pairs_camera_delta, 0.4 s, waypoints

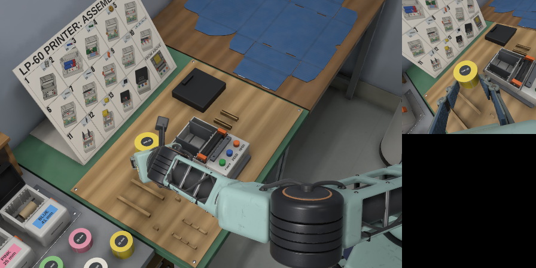R -118 53 1220, -22 -4 97, 95 -24 20, 57. Base. Camera 1093, 0 -61 -79

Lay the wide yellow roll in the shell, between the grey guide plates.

position x=+39 y=-51 z=-9 rotation rx=-33.4 ry=+13.2 rz=+12.0 grip=-9 | base forward=+0 left=+0 turn_left=+0.0
